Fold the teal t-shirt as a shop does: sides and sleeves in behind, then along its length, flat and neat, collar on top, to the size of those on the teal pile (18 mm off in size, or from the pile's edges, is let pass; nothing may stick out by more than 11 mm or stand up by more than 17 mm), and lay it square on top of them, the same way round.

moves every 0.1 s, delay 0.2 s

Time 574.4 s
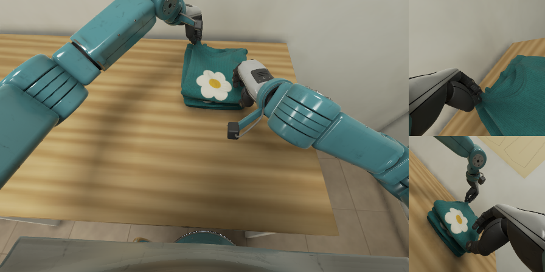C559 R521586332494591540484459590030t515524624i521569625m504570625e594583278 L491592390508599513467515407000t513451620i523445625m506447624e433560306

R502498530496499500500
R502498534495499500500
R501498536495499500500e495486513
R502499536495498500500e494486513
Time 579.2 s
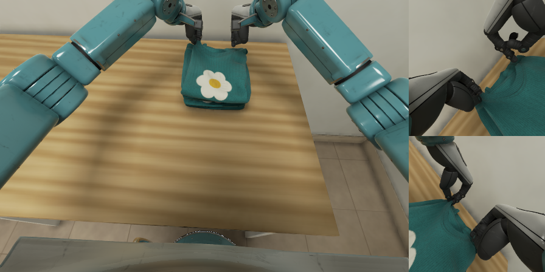C559 R522588383491599514475484596000t521545581i518548625m506544575e575564297 L491592390508599513467515407000t513451620i523445625m506447624e433560306

R490501499503496500500
R490502498504496500500
R490502499504495500500
R490503500504495501500
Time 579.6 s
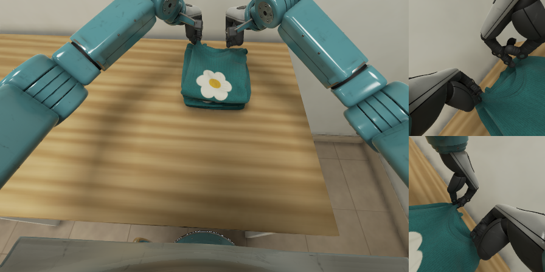C559 R517588382490598519469479593000t521545581i518548625m506544575e575565297 L491592390508599513467515407000t513451620i523445625m506447624e433560306

R489505500503496501500
R490507500503496501500
R493509500502496500500
R497509500
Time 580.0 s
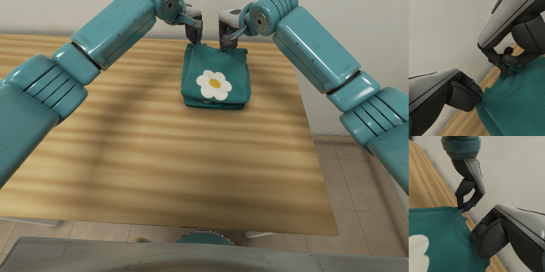C559 R513590382488597523463474589000t521545581i518548625m506544575e574567296 L491592390508599513467515407000t513451620i523445625m506447624e433560306

R499509501501499500500
R500509502
R500509503
R500507503
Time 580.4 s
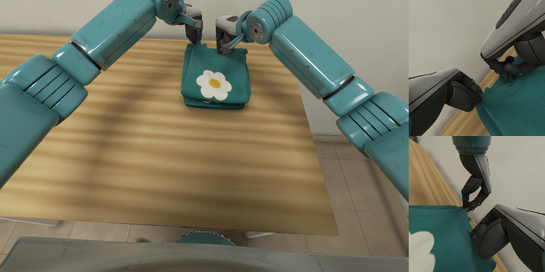C559 R511594383488596525460472588000t521545581i518548625m506544575e573569295 L491592390508599513467515407000t513451620i523445625m506447624e433560306

R500505503
R500504502
R500503501e501497501
hold
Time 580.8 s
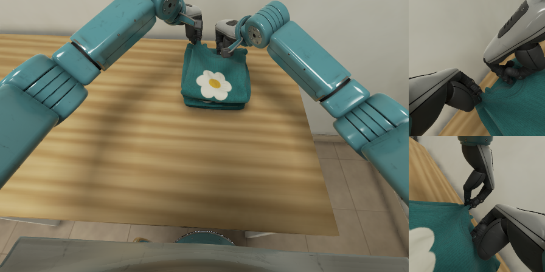C559 R512597384488596525461472588000t521545581i518548625m506544575e572570295 L491592390508599513467515407000t513451620i523445625m506447624e433560306

hold
R500500500
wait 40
R500502500
R500504500
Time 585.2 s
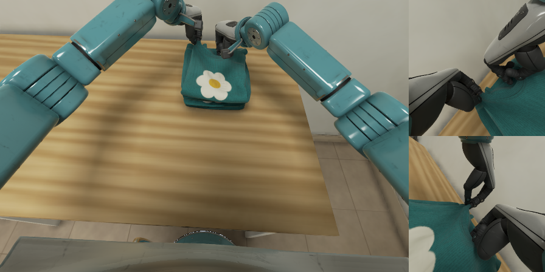C559 R512597384488596525461472588000t521545581i518548625m506544575e573570296 L491592390508599513467515407000t513451620i523445625m506447624e433560306

R500505500
R500504500
R500503500
R500501500
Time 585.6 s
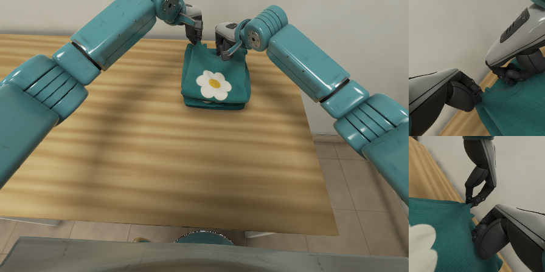C559 R512599384487596525460472588000t521545581i518548625m506544575e573570295 L491592390508599513467515407000t513451620i523445625m506447624e433560306

hold
R500500501
R500500502i499499500
R500500504
R501500504
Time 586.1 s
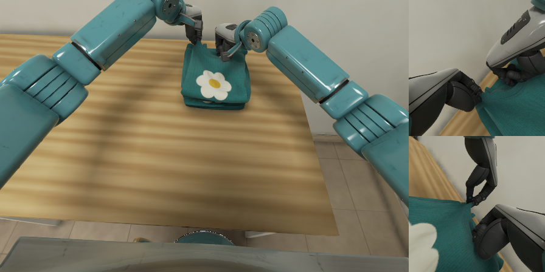C559 R511599384488596525460472588000t521545581i518548625m506544575e572570295 L491592390508599513467515407000t513451620i523445625m506447624e433560306

R501500504
R501501504
R500501504
R500501505
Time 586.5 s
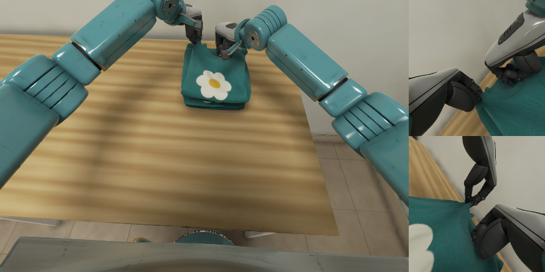C559 R512599386487596525461472588000t521545581i517547624m506544575e571570296 L491592390508599513467515407000t513451620i523445625m506447624e433560306

R501501505i499501500
R501500504
R500500504
R500501504i499500500
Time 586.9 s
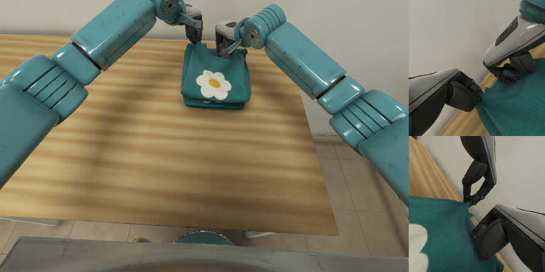C559 R512599388488596525461472588000t521545581i517547624m506544575e570569296 L491592390508599513467515407000t513451620i523445625m506447624e433560306

R500501504i500499500
R501501504
R501501504i499502500
R501501504i499503501
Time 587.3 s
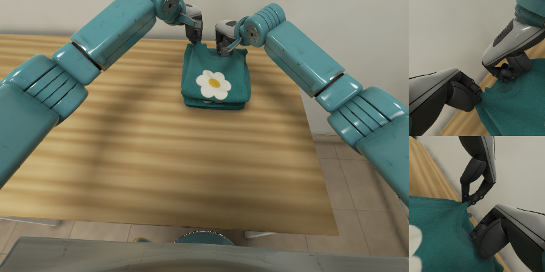C559 R512600389487596525460472588000t521545581i517546624m506544575e569568297 L491592390508599513467515407000t513451620i523445625m506447624e433560306

R500501504i499504501
Ri499504501 L500500500
hold
Ri499504501
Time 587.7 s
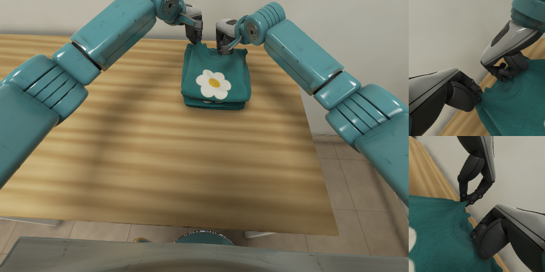C559 R512600391487596525461472588000t521544581i517547624m506544575e568567298 L491592390508599513467515407000t513451620i523445625m506447624e433560306

hold
Ri499505501
hold
Ri499505501
Ri499506501
R500500501
R500498501
R500494500i498507502
R501491500500500501500
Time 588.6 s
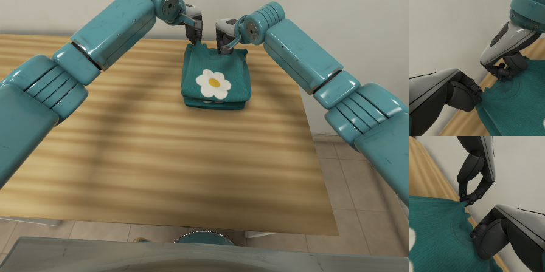C559 R512600391488596525460472588000t521544581i517547624m506544575e567567298 L491592390508599513467515407000t513451620i523445625m506447624e433560306

R501489500i499504501
R502488500499501500500i500498499
R503487500499503500500
R506486499498504500500i500499500
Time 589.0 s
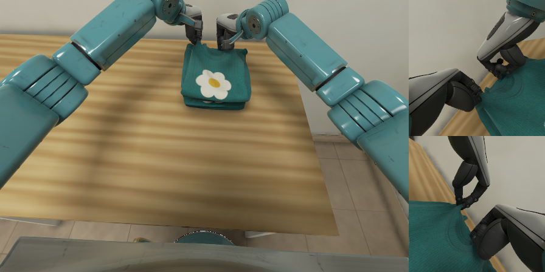C559 R512596391487596525461472588000t521544581i517551625m506544575e568566298 L491592390508599513467515407000t513451620i523445625m506447624e433560306

R509486499498504500500
R511488499497505500500
R512491498497505499500i500501500
R512494497497505499500
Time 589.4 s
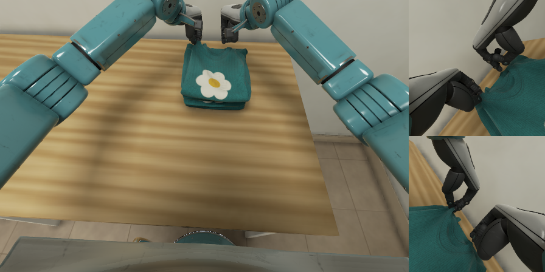C559 R516590391488597523466475591000t521544581i517547624m506544575e569563299 L491592390508599513467515407000t513451620i523445625m506447624e433560306

R511495497497505500500
R511496497497505500500
R511497497498504499500i500502501
R509498497498503499500
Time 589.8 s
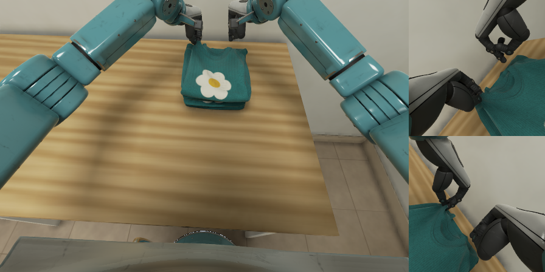C559 R521587389490598519473479594000t521544581i518546624m506544575e572562299 L491592390508599513467515407000t513451620i523445625m506447624e433560306

R506499497498502500500
hold
hold
hold
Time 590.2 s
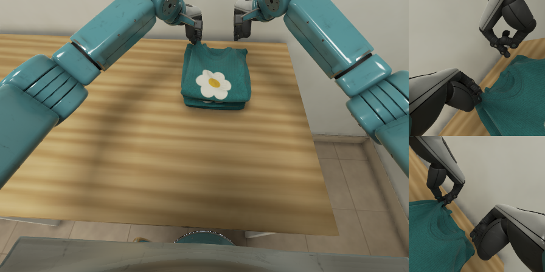C559 R524586388492598517477482596000t521544581i518548625m506544575e574561299 L491592390508599513467515407000t513451620i523445625m506447624e433560306

L499498500
R501500500 L499497501
L498496501501500500500
L498495502
L497495502501500500500
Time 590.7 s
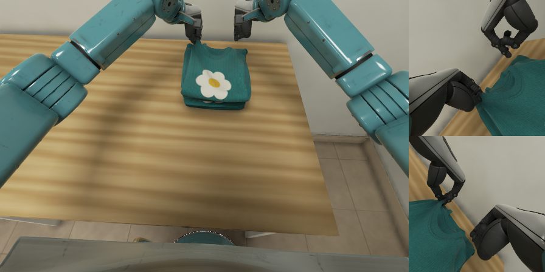C559 R524586388492598517477482596000t521544581i518548625m506544575e574561299 L491591390508599513467515407000t513451620i523445625m506447624e433560306

L497495502
L496496503501500499500
L496496504502500499500
L495498504502500500500
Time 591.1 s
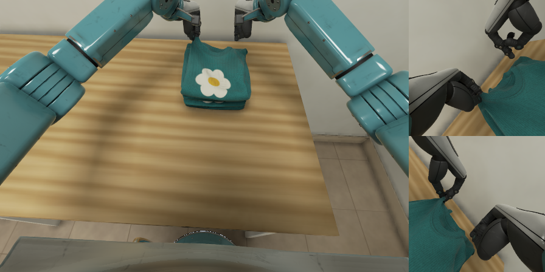C559 R524586388492598517477482596000t521544581i518548625m506544575e574562299 L490589391509599514467516407000t513451620i523445625m506447624e432559307

L495500504502500500500
L494500505503500499500
L493500506503500499500e494499500
L495501505502500500500
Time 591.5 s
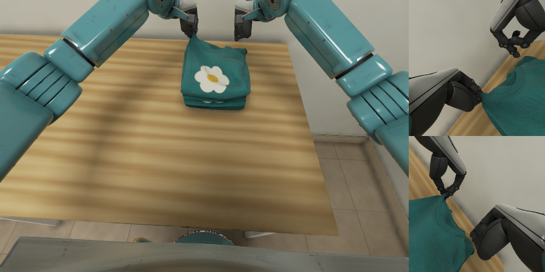C559 R524586388492598517477482596000t521544581i518548625m506544575e574562299 L488588393509598517467519408000t513451620i523445625m506447624e431559306

L498503504502500500500
L500507503
L501509502501500500500
L501509502501500500500
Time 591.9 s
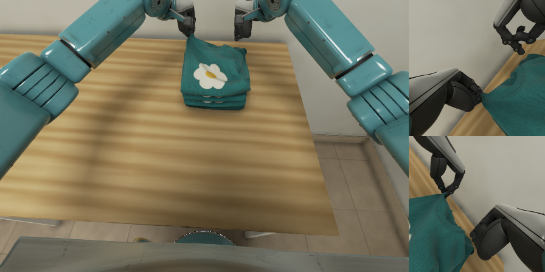C559 R524586388492598517477482596000t521544581i518548625m506544575e574562299 L486589395510597520467522408000t513451620i523445625m506447624e430559306

L502509502
L504508501
L505507500
L505506500
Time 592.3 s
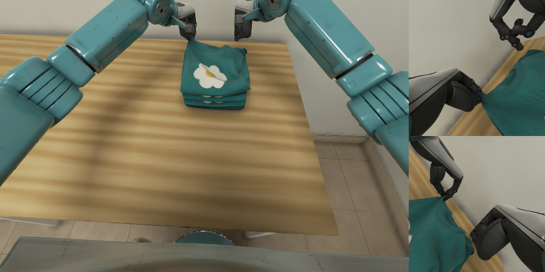C559 R524586388492598517477482596000t521544581i518548625m506544575e574562299 L487593396510597521467523409000t513451620i523445625m506447624e431561306

L505505499501500500500
L505505499
L505504500
L504503500
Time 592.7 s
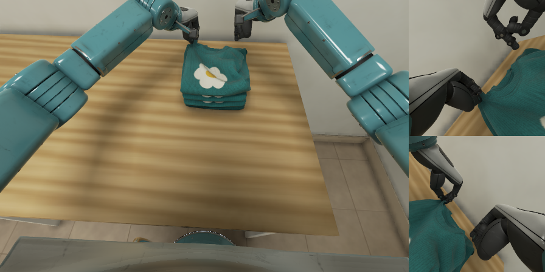C559 R524586388492598517477482596000t521544581i518548625m506544575e574562299 L489595396510597522467524409000t513451620i523445625m506447624e432562306

L504503499
L503503499
L503502500
Lm499511494
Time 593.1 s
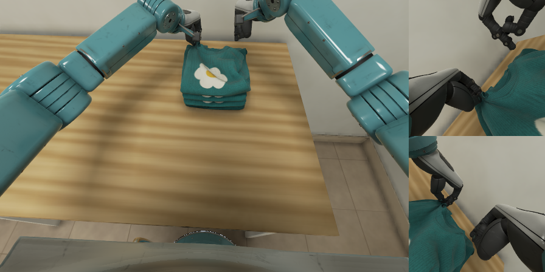C559 R524586388492598517477482596000t521544581i518548625m506544575e574562299 L491597396510597522467524409000t513451620i523445625m506447624e434562306

hold
hold
hold
hold
hold
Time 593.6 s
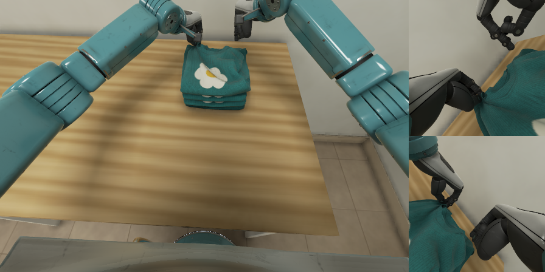C559 R524586388492598517477482596000t521544581i518548625m506544575e574562299 L491597396510597522467524409000t513451620i523445625m505447624e434563306

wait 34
R500500497500501500500 L500500499
R500499493 L500500499499500500500
R501499490501501500500 L500499499
R501498488 L501498499499500500500
R501499486501501500500 L501498498499500500500
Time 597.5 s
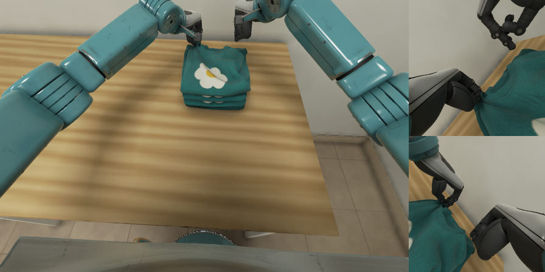C559 R524586387492598517478482596000t521544581i518548625m506544575e575562298 L491597395510597521467524409000t513451620i523445625m505447624e434563306

R501498484501501500500 L501499498498500499500
R501499482501502500500 L501498498
R502499481 L501498498498500500500
R501499480501502500500e513504493 L500498498
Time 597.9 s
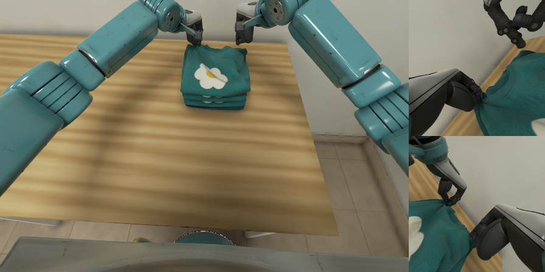C559 R525585381492598519479480596000t521544581i518548625m506544575e580565296 L492596395510598520467522408000t513451620i523445625m505447624e434562306

R501499479 L501498498499500500500
R501500479501502500500 L501498497499500500500
R501501479 L501498497498500500500
R500501480501502500500 L500498498
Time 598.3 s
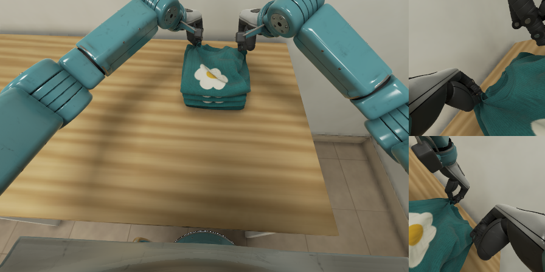C559 R525585372493597521482478596000t521544581i518548625m506544575e585568292 L492596394510598518467520408000t513451620i523445625m505447624e434562306

R500501481 L501498498499500500500
R500501482500502500500 L501498498499500500500
R500502483 L501498498
R500502485501501500500 L500499498499500500500
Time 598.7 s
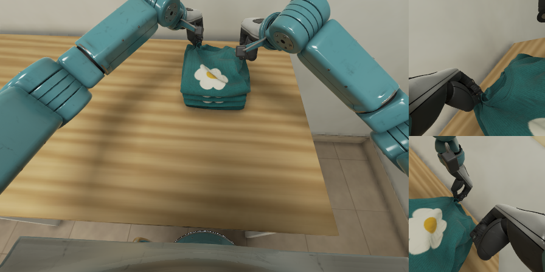C559 R526585364493597523484476596000t521544581i518548625m506544575e589571289 L492595393510598516467518407000t513451620i523445625m505447624e434561306

R500502487501501499500 L500500498
R500502489
R500501492500501500500 L500499499499500501500
R500500496
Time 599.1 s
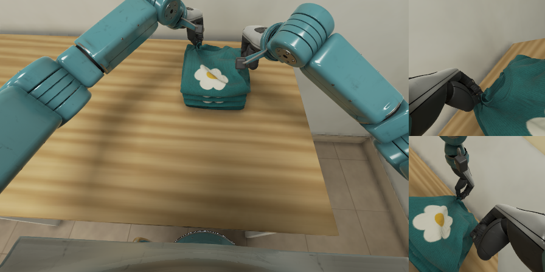C559 R526586357494597524486475596000t521544581i518548625m506544575e591574287 L493594392510598514467517407000t513451620i523445625m505447624e434561306

L500500500500500500500
hold
L500500500
hold
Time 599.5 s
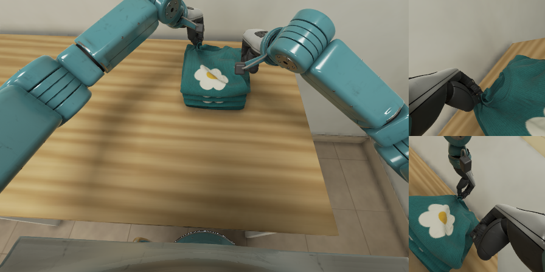C559 R526586355494597525487475596000t521544581i518548625m506544575e591574286 L493594391510599514467516407000t513451620i523445625m505447624e434561306

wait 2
R499502500
R498505500
R497507500
R496508500
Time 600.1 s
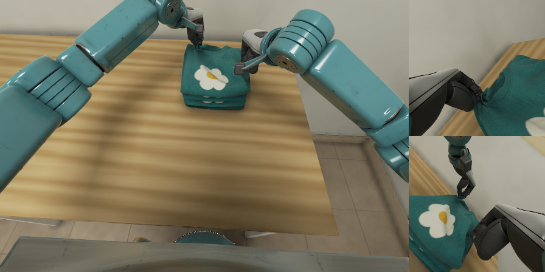C559 R526587355494597524487475596000t521544581i518548625m506544575e591574286 L493594391510599514467516407000t513451620i523445625m505447624e434561306

R497509500
R498510499500499500500
R499510499
R499511499
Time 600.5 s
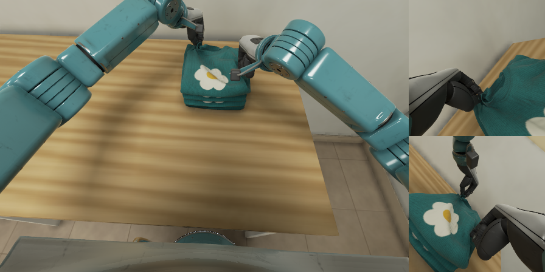C559 R524590355494597524487475596000t521544581i518548625m506544575e590576285 L493594391510599514467516407000t513451620i523445625m505447624e434561306

R499510499
R500509499
R500507499
R500505499
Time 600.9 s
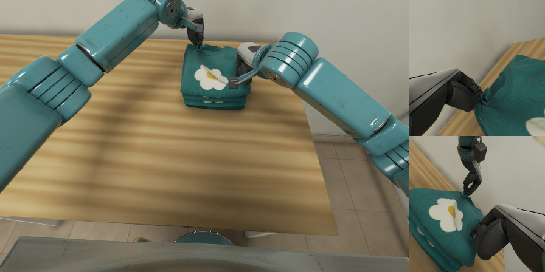C559 R524595354494597524486475596000t521544581i518548625m506544575e590578284 L493594391510599514467516407000t513451620i523445625m505447624e434561306

R500503499
R500501500
hold
Ri499500500
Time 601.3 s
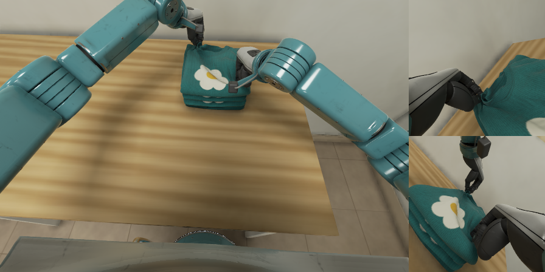C559 R524597354494597524486475596000t521544581i518548625m506544575e590579283 L493594391510599514467516407000t513451620i523445625m505447624e434561306

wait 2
R500501500
R500502500
R500504500
R500504500
hold
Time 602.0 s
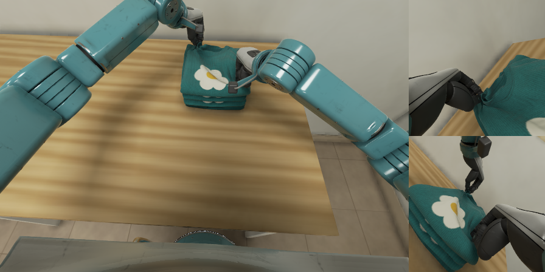C559 R524597354494597524486475596000t521544581i517548625m506544575e590580283 L493594391510599514467516407000t513451620i523445625m505447624e434561306

hold
R500500498
R501500497
R502501496
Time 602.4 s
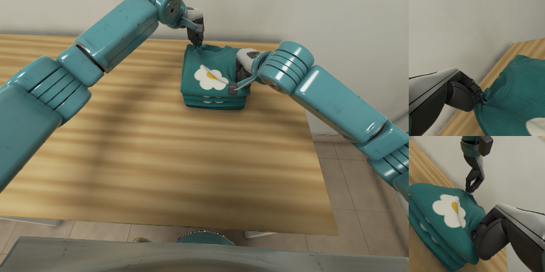C559 R524598354494597524486475596000t521544581i517548625m506544575e590580282 L493594391510599514467516407000t513451620i523445625m505447624e434561306

R502501496
R501500495
R501500495
R502501496i500499500
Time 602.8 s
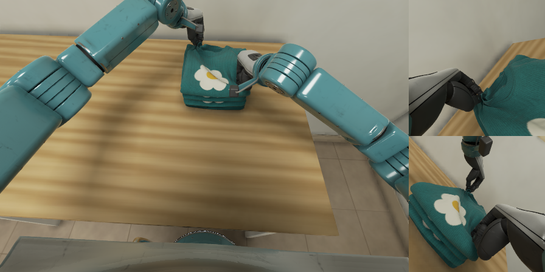C559 R524598352494597524486475596000t521544581i517548625m506544575e591580282 L493594391510599514467516407000t513451620i523445625m505447624e434561306

R502500496
R501500496
R501500496
R501501495
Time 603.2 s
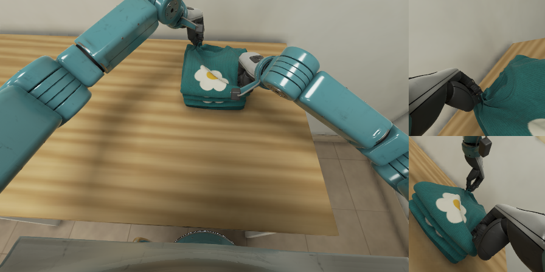C559 R525598350494597524486475596000t521544581i517548625m506544575e592581281 L493594391510599514467516407000t513451620i523445625m505447624e434561306

R501501495
R501500495
R502500496
R502501496
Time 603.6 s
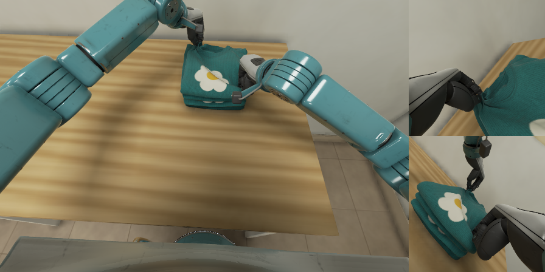C559 R525598348494597524486475596000t521544581i517548625m506544575e593581280 L493594391510599514467516407000t513451620i523445625m505447624e434561306

R502501496
R501500496
R501500496
R501500497
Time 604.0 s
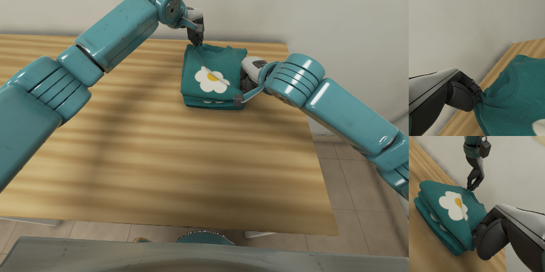C559 R526598347494597524486475596000t521544581i517548625m506544575e594581279 L493594391510599514467516407000t513451620i523445625m505447624e434561306

hold
Ri500499500
hold
Ri500498499
hold
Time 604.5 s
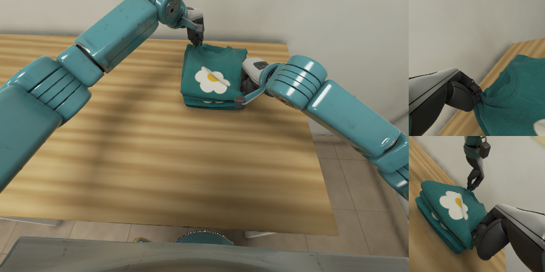C559 R527598346494597524486475596000t521544581i517548625m506544575e595582278 L493594391510599514467516407000t513451620i523445625m505447624e434561306

hold
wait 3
Ri500502501
hold
R500499500
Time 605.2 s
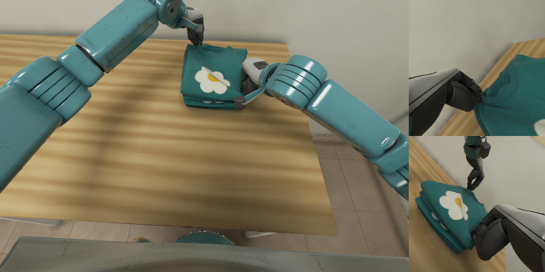C559 R526598346494597524486475596000t521544580i518545624m506544575e595582278 L493594391510599514467516407000t513451620i523445625m505447624e434561306

R500496500i499502501
R500491500
R499488501
R499486502i500501500
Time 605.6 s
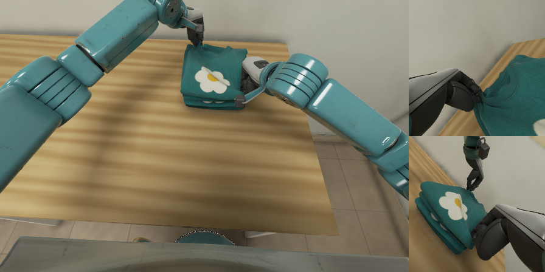C559 R527597346494597524486475596000t521544581i517547624m506544575e595581278 L493594391510599514467516407000t513451620i523445625m505447624e434561306

R499486505499500499500
R500485509498499499500
R500485514498498500500i500502501
R499486519498498500500i500502501
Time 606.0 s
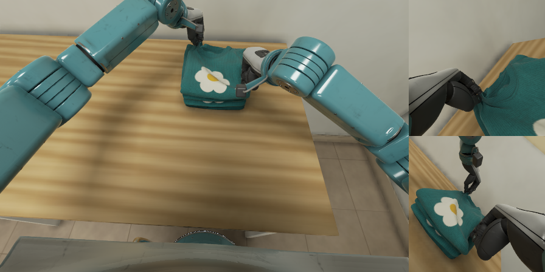C559 R526591347494597523486476596000t521544581i518546624m506544575e593579281 L493594391510599514467516407000t513451620i523445625m505447624e434561306

R499487524498497500500
R499489527498497500500
R498491527498497501500
R498494525498498501500
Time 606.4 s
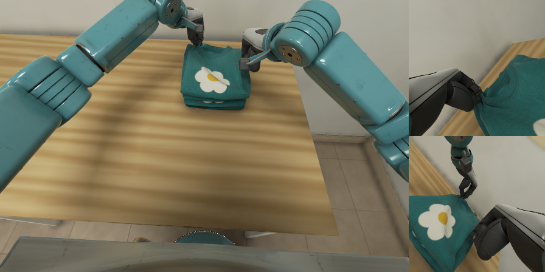C559 R526585356494598520482479596000t521544581i518548625m506544575e591574286 L493594391510599514467516407000t513451620i523445625m505447624e434561306

R498495525498498500500
R498496525497498500500
R497496524497498500500
R497497523498498500500
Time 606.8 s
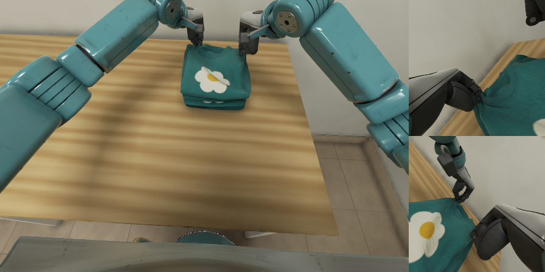C559 R525583365493598516479482596000t521544581i518548625m506544575e586569292 L493594391510599514467516407000t513451620i523445625m505447624e434561306

R498498522498498500500
R498499521498498500500
R497499519499498500500
R498499516499499500500
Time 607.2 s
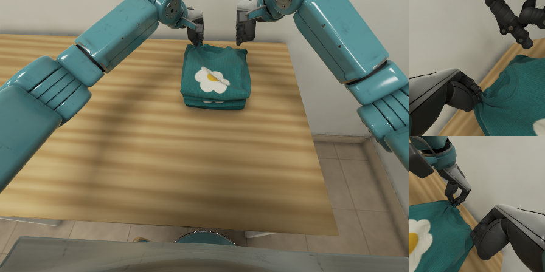C559 R524582376492599511476487596000t521544581i518548625m506544575e579564296 L493594391510599514467516407000t513451620i523445625m505447624e434561306

R498499513499499500500
R498499510
R499500505
R500500502500500500500
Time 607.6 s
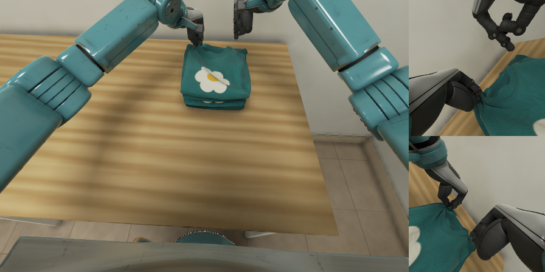C559 R523581383492599509474490596000t521544581i518548625m506544575e574560299 L493594391510599514467516407000t513451620i523445625m505447624e434561306

hold
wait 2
Rt500500510i499510503m500500505
Rt498490531i499530504m499504522
Rt495464543i501547502m498528544
